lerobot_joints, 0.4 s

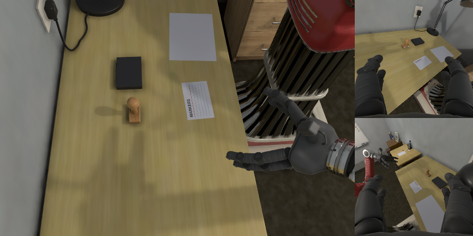R joints 83 41 -36 135 87 -67 128, 413 -8 367, 32 86 -39, 87 -44 -24, 126, tips 18 -74 147, 18 74 147, -18 74 147, -18 -74 147. L joints -2 47 61 119 108 -96 73, 383 457 214, 62 -62 -48, -58 -78 24, 126, tips 18 74 147, 18 -74 147, -18 -74 147, -18 74 147. Torso joints 289. Camera 579 714 730, -8 -49 -87, -100 8 5
{"right_j1.pos": 83.0, "right_j2.pos": 40.7, "right_j3.pos": -35.6, "right_j4.pos": 135.5, "right_j5.pos": 86.7, "right_j6.pos": -67.2, "right_j7.pos": 128.5, "right_grip.pos": 100, "right_thumb_x.pos": 18.4, "right_thumb_y.pos": -73.8, "right_thumb_z.pos": 146.7, "right_index_x.pos": 18.4, "right_index_y.pos": 73.6, "right_index_z.pos": 146.7, "right_middle_x.pos": -18.4, "right_middle_y.pos": 73.6, "right_middle_z.pos": 146.7, "right_ring_x.pos": -18.4, "right_ring_y.pos": -73.6, "right_ring_z.pos": 146.7, "left_j1.pos": -2.5, "left_j2.pos": 47.1, "left_j3.pos": 60.8, "left_j4.pos": 118.9, "left_j5.pos": 108.0, "left_j6.pos": -95.6, "left_j7.pos": 73.0, "left_grip.pos": 100, "left_thumb_x.pos": 18.4, "left_thumb_y.pos": 74.0, "left_thumb_z.pos": 146.6, "left_index_x.pos": 18.4, "left_index_y.pos": -74.1, "left_index_z.pos": 146.5, "left_middle_x.pos": -18.4, "left_middle_y.pos": -74.1, "left_middle_z.pos": 146.5, "left_ring_x.pos": -18.4, "left_ring_y.pos": 74.1, "left_ring_z.pos": 146.5, "t1.pos": 288.6}

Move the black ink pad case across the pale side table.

{"right_j1.pos": 83.6, "right_j2.pos": 38.6, "right_j3.pos": -36.6, "right_j4.pos": 135.6, "right_j5.pos": 86.9, "right_j6.pos": -67.0, "right_j7.pos": 128.4, "right_grip.pos": 100, "right_thumb_x.pos": 18.4, "right_thumb_y.pos": -73.8, "right_thumb_z.pos": 146.7, "right_index_x.pos": 18.4, "right_index_y.pos": 73.6, "right_index_z.pos": 146.7, "right_middle_x.pos": -18.4, "right_middle_y.pos": 73.6, "right_middle_z.pos": 146.7, "right_ring_x.pos": -18.4, "right_ring_y.pos": -73.6, "right_ring_z.pos": 146.7, "left_j1.pos": -2.5, "left_j2.pos": 47.0, "left_j3.pos": 60.8, "left_j4.pos": 119.0, "left_j5.pos": 108.0, "left_j6.pos": -95.6, "left_j7.pos": 73.0, "left_grip.pos": 100, "left_thumb_x.pos": 18.4, "left_thumb_y.pos": 74.0, "left_thumb_z.pos": 146.6, "left_index_x.pos": 18.4, "left_index_y.pos": -74.1, "left_index_z.pos": 146.5, "left_middle_x.pos": -18.4, "left_middle_y.pos": -74.1, "left_middle_z.pos": 146.5, "left_ring_x.pos": -18.4, "left_ring_y.pos": 74.1, "left_ring_z.pos": 146.5, "t1.pos": 288.6}
